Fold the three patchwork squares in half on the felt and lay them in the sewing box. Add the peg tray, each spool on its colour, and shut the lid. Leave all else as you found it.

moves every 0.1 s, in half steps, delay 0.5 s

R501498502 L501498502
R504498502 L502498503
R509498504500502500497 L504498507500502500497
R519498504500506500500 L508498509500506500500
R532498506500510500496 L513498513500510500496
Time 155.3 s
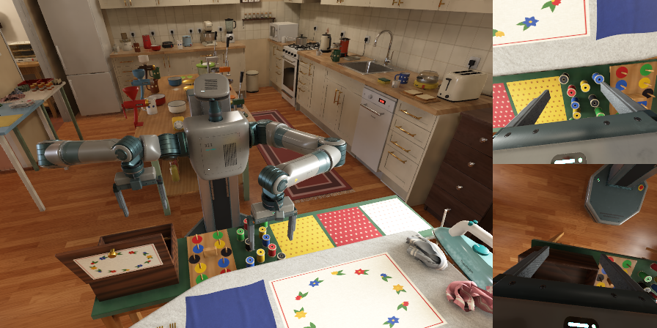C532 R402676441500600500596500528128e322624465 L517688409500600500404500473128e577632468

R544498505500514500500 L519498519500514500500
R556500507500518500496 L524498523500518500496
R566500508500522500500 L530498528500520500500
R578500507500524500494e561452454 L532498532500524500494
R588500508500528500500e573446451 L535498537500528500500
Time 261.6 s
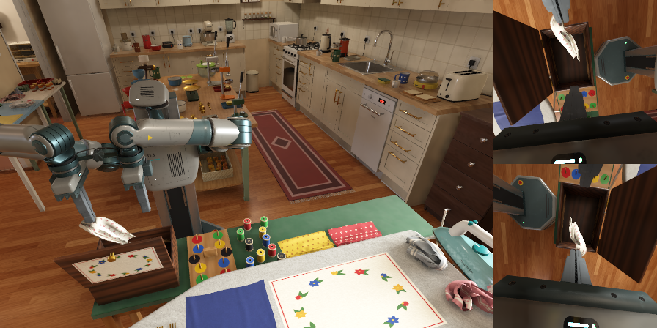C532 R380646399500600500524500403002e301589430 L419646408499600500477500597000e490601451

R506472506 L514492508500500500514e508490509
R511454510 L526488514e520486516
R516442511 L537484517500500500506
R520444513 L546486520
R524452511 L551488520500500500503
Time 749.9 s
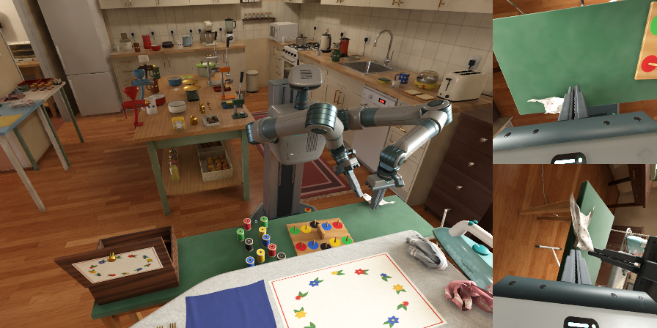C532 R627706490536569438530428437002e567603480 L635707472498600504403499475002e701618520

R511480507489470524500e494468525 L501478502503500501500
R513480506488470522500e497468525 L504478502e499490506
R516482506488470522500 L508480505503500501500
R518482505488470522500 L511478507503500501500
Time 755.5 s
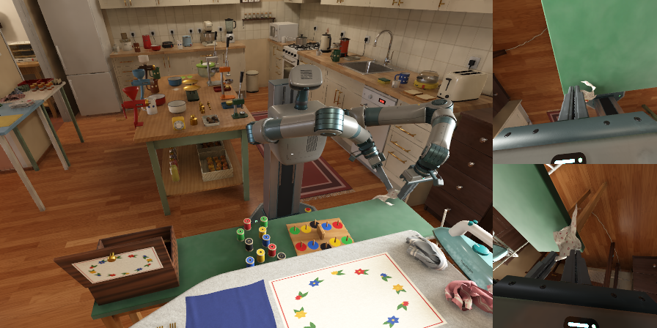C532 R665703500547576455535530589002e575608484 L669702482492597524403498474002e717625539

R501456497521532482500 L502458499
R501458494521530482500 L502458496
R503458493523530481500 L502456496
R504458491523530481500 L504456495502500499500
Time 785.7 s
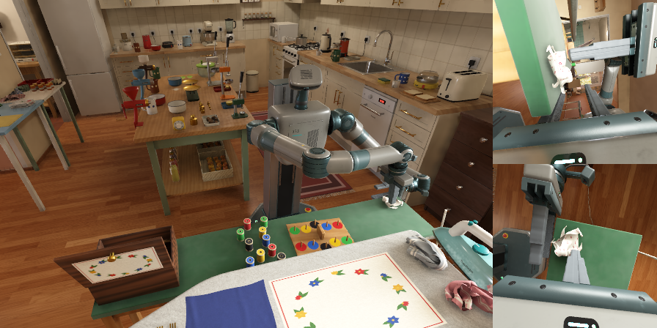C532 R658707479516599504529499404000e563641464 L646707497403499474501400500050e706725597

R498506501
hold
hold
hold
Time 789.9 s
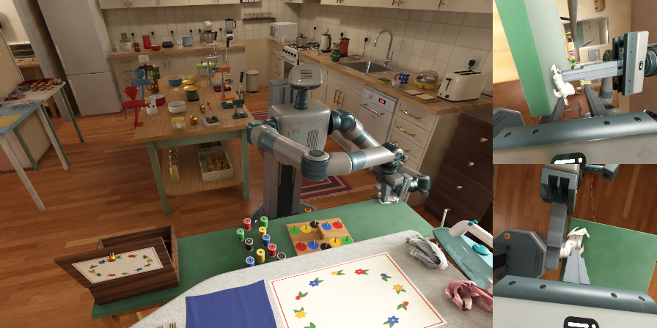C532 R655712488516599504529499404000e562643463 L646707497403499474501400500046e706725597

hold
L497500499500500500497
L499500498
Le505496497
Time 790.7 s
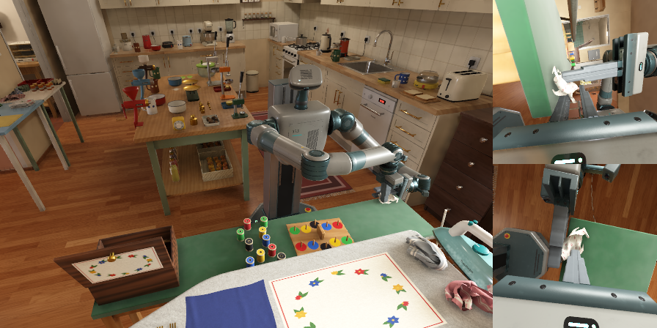C532 R655712488516599504529499404000e562643463 L646707496403499474501400500023e706725597

L497502502500500500506
L498506504
L496506505500500500508
L498506504
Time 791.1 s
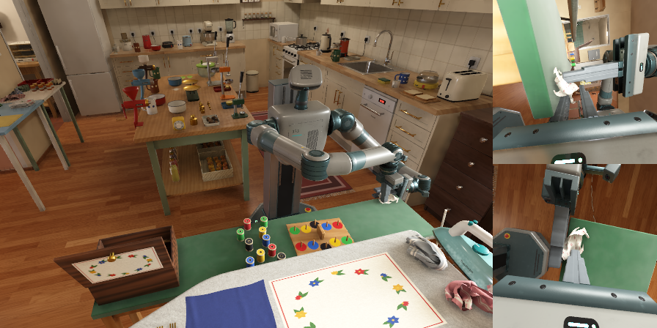C532 R655712488516599504529499404000e562643463 L646707496403499474501400500023e707725597

L498504504
L498502504
hold
hold
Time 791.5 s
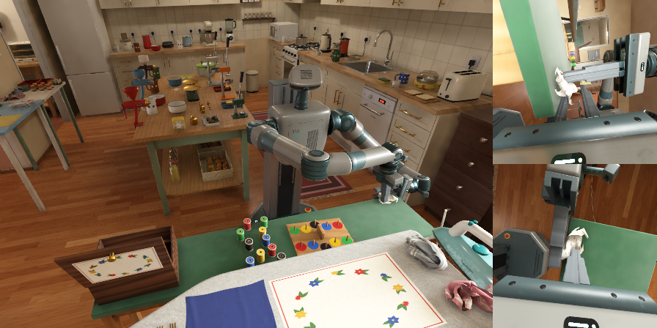C532 R655712488516599504529499404000e562643463 L646708496403499474501400500032e706725597

hold
R498502504503500501500
R497502507503498501500
R496502509506496501500
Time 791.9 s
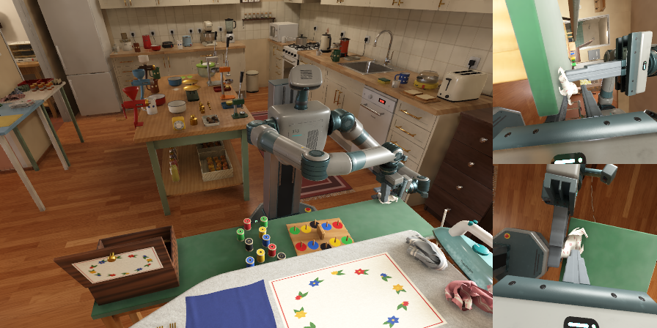C532 R655712488516599504529499404000e562643463 L646709496403499474501400500032e706725597

R496502512506494501500
R496502512508494502500
R496502512508492502500
R498502511
R496502509506494501500
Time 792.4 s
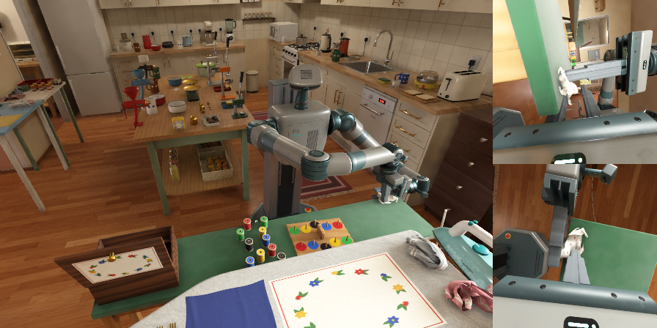C532 R655712488516599505529500404000e562644463 L646709497403499474501400500032e706725597

hold
hold
hold
hold
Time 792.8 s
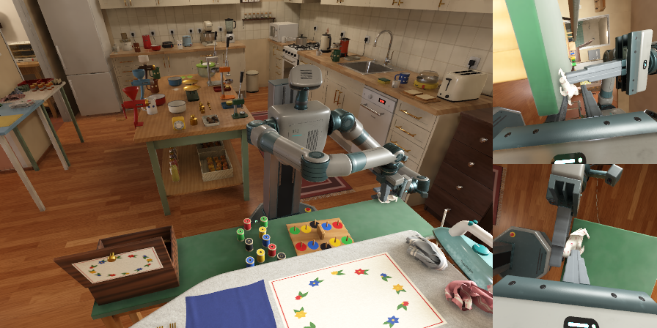C532 R655712490515598509533503406000e562645463 L646709497403499474501400500032e706725597

L498502501500500500493
L496506500500500500484
L496508500
L496510500499500498493
L496508500
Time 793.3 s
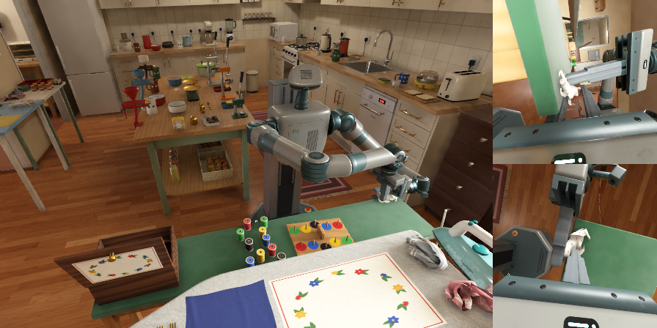C532 R655712490514598510534505406000e562645463 L646709497403499474501400500032e706725597

L496508500500500500497
L497506502
L498506501
hold
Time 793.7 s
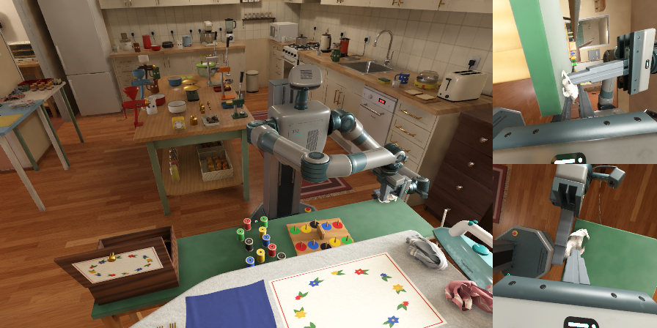C532 R655712490514598511534505406000e562645463 L645710496403499474501400500009e706726597

L498502501
hold
hold
hold
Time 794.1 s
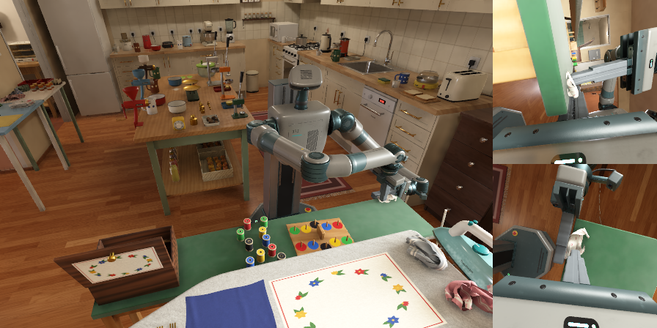C532 R655712490514598511534505406000e562645463 L645712496403499474501400500003e705726598

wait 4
R499498503
R500494500503500501500
R500484496
R499472491506500501500 L498496501
R499464487 L498494501
R499460484506498501510 L497492502
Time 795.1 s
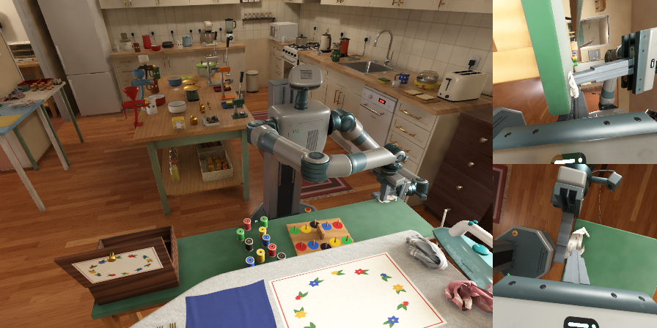C532 R655712490514598511534505406000e562645463 L645712496403499474501400500003e705727598

R495454482504500500507 L497488502
R494448480503500498505 L497480502
R488440477505500497500 L499470503
R484434475506500494521 L499460503
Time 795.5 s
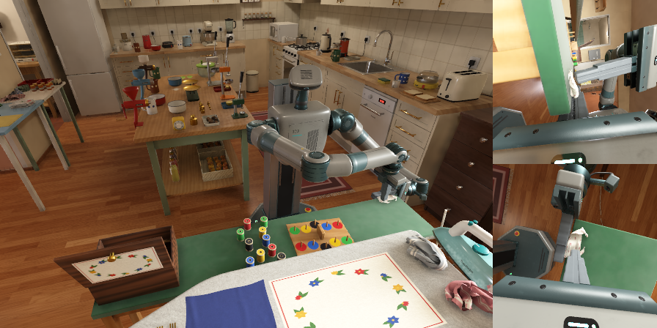C532 R655710489514598513534507406000e562645463 L645712496403499474501400500003e705727598

R482432471506502491500 L498456504
R481434474506502491505 L498456504
R482446479505500492500 L496462505
R486460485504500495500 L498470504
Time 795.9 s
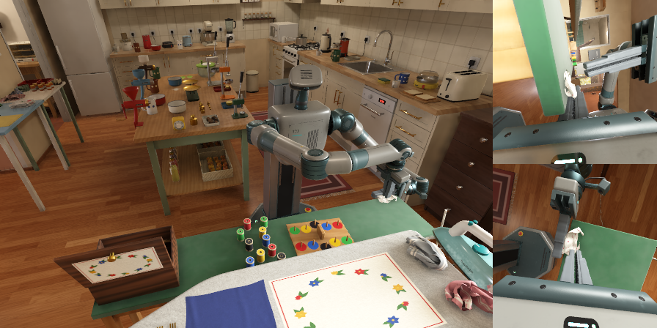C532 R655702486514598515535509407015e561642463 L645710497403499474501400500003e705726598

R492476491502500496500 L498480504
hold
hold
hold
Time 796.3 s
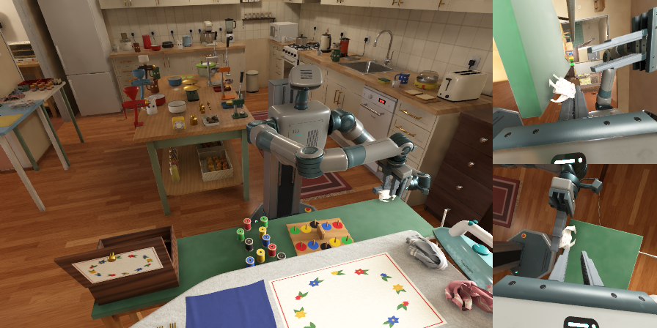C532 R652692482518597518534511407030e556638461 L645704497403499474501400500003e707724597

hold
R497496499502502499500 L498496501
R496494498506504498503 L498492501500498500500
R497490492512508497500 L497488502
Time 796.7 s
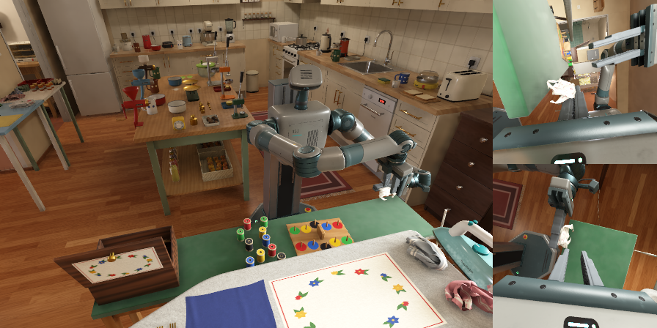C532 R651688480520596520535512407030e553637460 L645701497403499474501400500003e708723597

R495486489518510498504 L497482502499496498500
R496480483524512497500 L495478503499494498500
R495476482527516495506 L495472503500494500500
R496474479532518494500 L495470503500492500500
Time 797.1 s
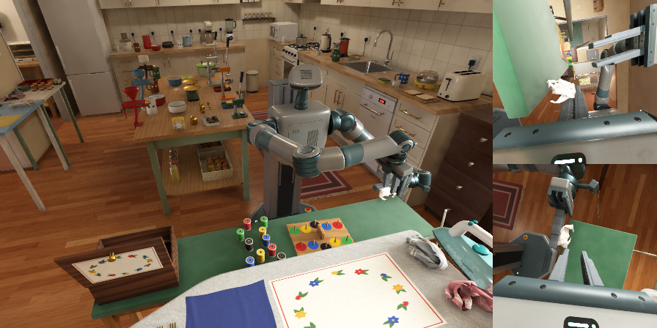C532 R651688480520596520534512407030e553637460 L645701497403499474502400500003e708723597

R496474479535520492500 L494466502500492500500
R497472481538520493500 L496464500500492500500
R498474482538520493504 L496464500500492500500
R500474486536520494500 L497466502500492500500
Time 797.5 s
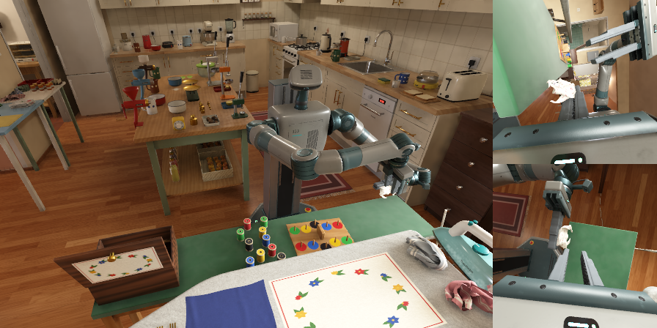C532 R651686478523593529529522407035e552639459 L645698497404499472501400500003e709722598

R502476489535520495500 L495468503500492500500
R503478493533520493500 L494468502500492500500
R505480497532518494500 L496468500498490501500
R506480498532518494500 L494468499498490501500
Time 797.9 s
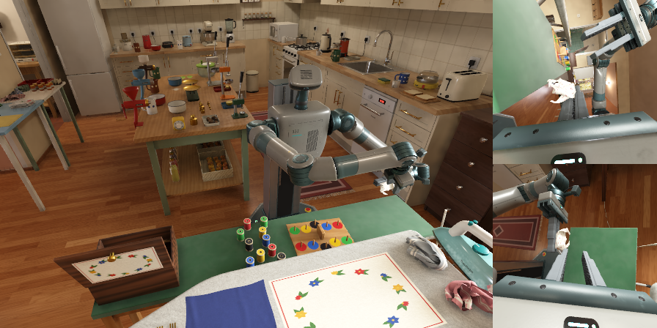C532 R651682474530585544520539410040e548644457 L644693497405499467501400500003e710720600

R509480499532518494504 L494468499500490500500
R510482501532518494500 L494466499500490500500
R512482500533518493500 L494466499500490500500
R513482501533518493500 L493466497500490500500
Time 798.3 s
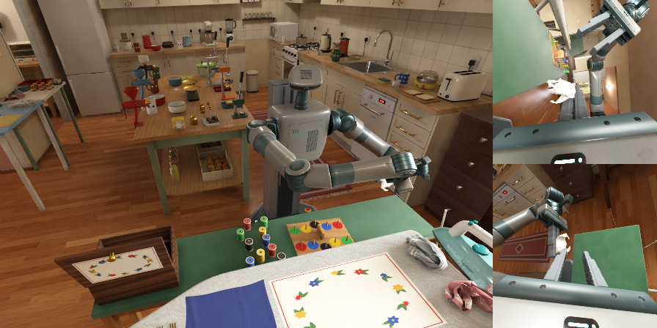C532 R652678472538574556512556418040e546649456 L644688497407499463501400500003e712717602

R514482503533518493500 L493468497500490500500
R517482504532518494500 L494470499500490500500
R517484504532518494503 L494470499498488501500e510478512
R517486504532518494500 L494472499498490501500e512478511
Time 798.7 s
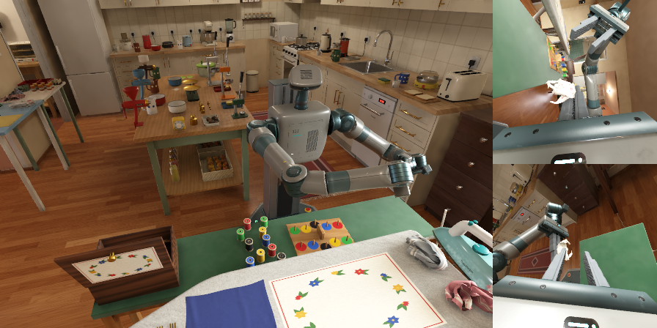C532 R653675472546562564506569428044e544655455 L644683497409499458501400500003e713715604

R518486505533518493500 L494476499500490500500e511478510
R519490512533520493500 L494478499500490500500
R523490521536520494500 L494480499500490500500
R527490535538522493500 L494480499500492500500
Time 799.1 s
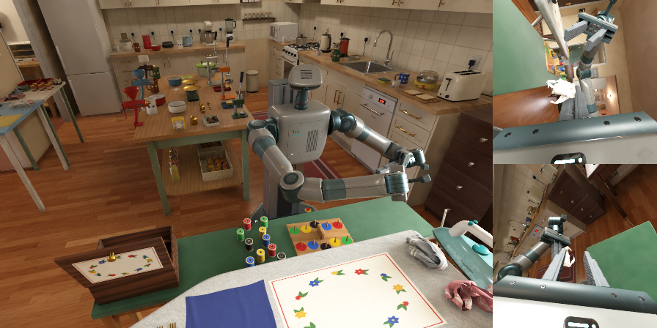C532 R656673472555548569502581442044e542662455 L643678496412499453501400500003e715712605

R529490546540522491500 L496480498500492500500
R532494553540522491500 L496482498500492500500
R532494558540522491500 L494484499500492500500
R529494560536520494500 L494486499500492500500
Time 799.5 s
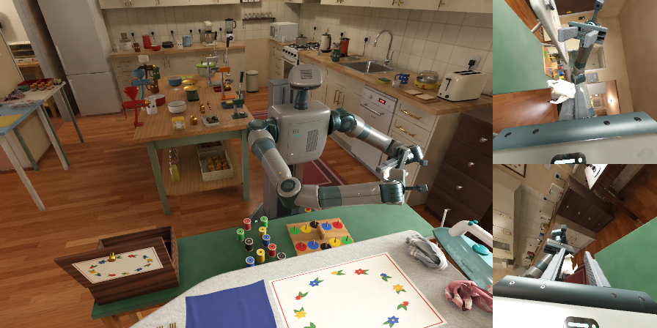C532 R660671473564533570499591458047e540669455 L642674496415499447501400500003e717709607

R526494557532518494500 L497488499500494500500
R520494546526514496500 L497488499500494500500
R514496534518510495500
R506496520
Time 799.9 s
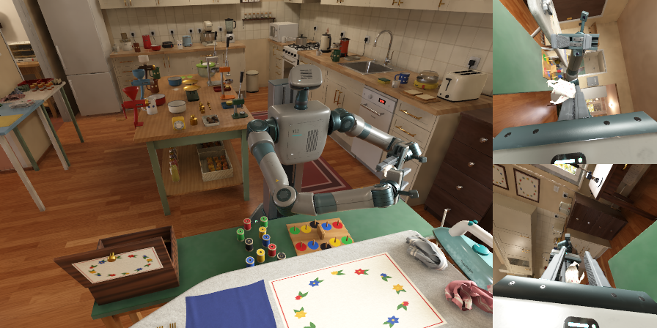C532 R665670480573515567499598479047e536680456 L642671495417499444501400500003e718706608

hold
hold
hold
hold
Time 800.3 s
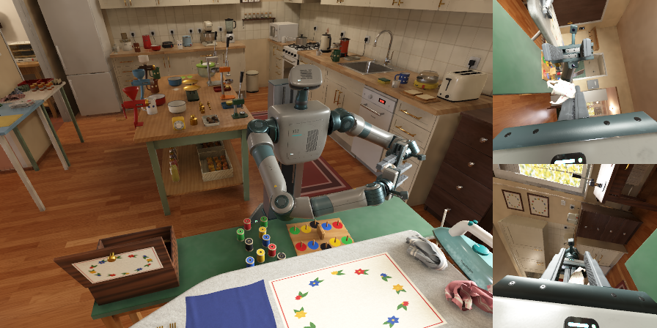C532 R669669488579502561500600496047e534690459 L642670495420499441501400500003e719703609

hold
R499500498496500498500 L497496502504500502500
R498502494492500495503 L498494501509500506500
R497504488485500488500 L498490501515500512500
R495508482478500483503 L500486500522500517500
R494510475472500478500 L500482500528500522500
R493512474465500475500 L499480498535500525500
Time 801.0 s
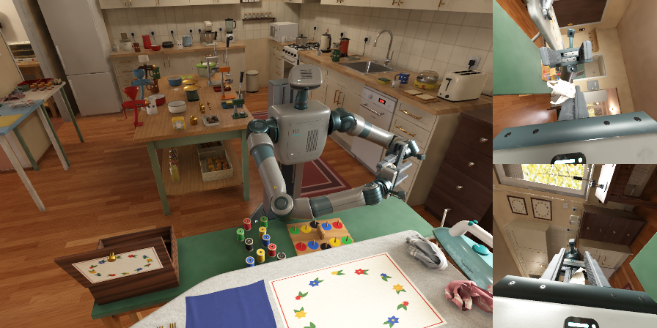C532 R670669490580499559501600499047e534693460 L642669495420499440501400500003e720702610

R492512472461500473500 L499480498537500529500
R493520478461500473503 L499478498539500527495
R495524484464500473500 L502480499539500527500
R498498501501500502500 L497502502487500491500
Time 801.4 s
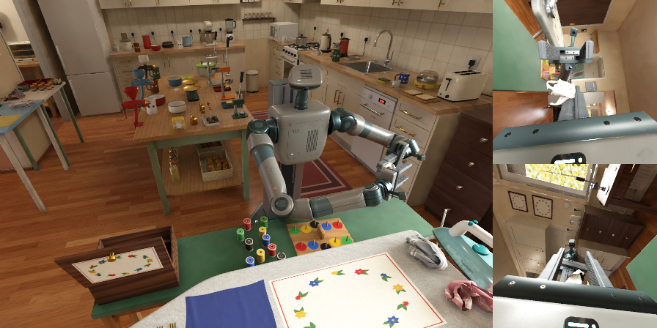C532 R670670488580499559506600493053e534694461 L642668495420499440507400493003e721700610

hold
hold
L498500501
L498498501
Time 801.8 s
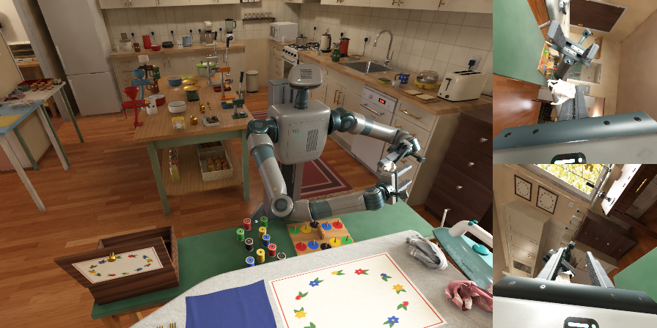C532 R669670484580500559518595476056e535695461 L642665494420499440521406473002e724692610

hold
hold
hold
hold
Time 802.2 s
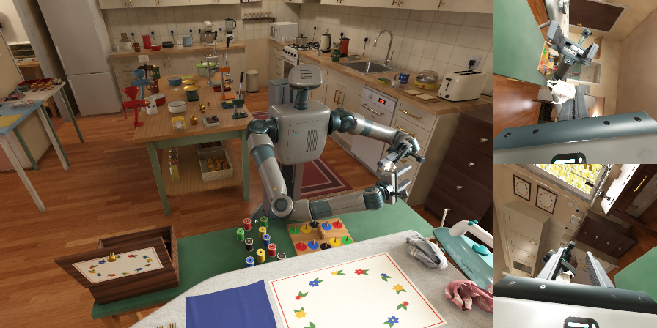C532 R669671484580500559517596476056e535695461 L642666494420498440519404478002e723695610

hold
hold
hold
hold
